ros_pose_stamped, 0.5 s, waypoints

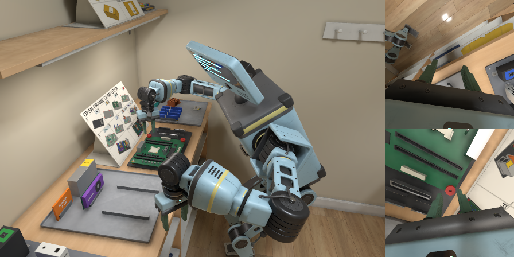R 549 -251 63, 0 0 -100, 94 33 0, 34. L 459 411 112, 0 0 -100, 89 46 1, 58. Base. Camera 492 1002 786, -12 -86 -50, -99 13 2
right_pose: {position: {x: 0.5488, y: -0.2511, z: 0.0632}, orientation: {x: 0.578, y: 0.816, z: 0.001, w: 0.001}}
right_gripper: {position: 0.0338}
left_pose: {position: {x: 0.4589, y: 0.4113, z: 0.1122}, orientation: {x: 0.519, y: 0.855, z: 0.002, w: 0.002}}
left_gripper: {position: 0.0576}
base: {forward: 0.0000, left: 0.0000, turn_left: 0.000}

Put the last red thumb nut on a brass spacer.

right_pose: {position: {x: 0.5150, y: -0.3334, z: 0.0766}, orientation: {x: 0.190, y: 0.982, z: 0.003, w: -0.001}}
right_gripper: {position: 0.0448}
left_pose: {position: {x: 0.4589, y: 0.4112, z: 0.1125}, orientation: {x: 0.519, y: 0.855, z: 0.002, w: 0.002}}
base: {forward: -0.0001, left: -0.0001, turn_left: 0.000}
